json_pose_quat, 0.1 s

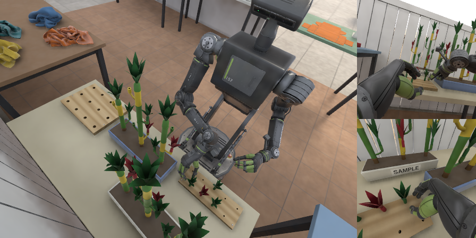R 479 73 27, 36 43 -83, 77 -64 0, 28, tips 15 25 124, 24 69 125, 7 69 126, -10 40 66, -21 39 60. L 269 214 74, 57 -74 -35, -76 -32 -56, 28, tips 14 -25 125, 24 -68 125, 6 -69 125, -10 -41 66, -21 -40 59. Base. Camera 813 142 872, -53 -31 -79, -64 76 13
{"right": {"position": [0.479, 0.073, 0.027], "rotation": [0.126, -0.865, -0.406, -0.265], "gripper": 0.028, "thumb": [0.015, 0.025, 0.124], "index": [0.024, 0.069, 0.125], "middle": [0.007, 0.069, 0.126], "ring": [-0.010, 0.040, 0.066], "little": [-0.021, 0.039, 0.060]}, "left": {"position": [0.269, 0.214, 0.074], "rotation": [0.079, 0.584, -0.577, 0.566], "gripper": 0.028, "thumb": [0.014, -0.025, 0.125], "index": [0.024, -0.068, 0.125], "middle": [0.006, -0.069, 0.125], "ring": [-0.010, -0.041, 0.066], "little": [-0.021, -0.040, 0.059]}, "base": [0.000, 0.000, 0.000]}

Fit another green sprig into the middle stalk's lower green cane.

{"right": {"position": [0.488, 0.084, 0.019], "index": [0.024, 0.070, 0.125], "little": [-0.021, 0.039, 0.059]}, "left": {"rotation": [0.079, 0.584, -0.576, 0.566], "thumb": [0.015, -0.025, 0.124], "little": [-0.021, -0.039, 0.059]}}
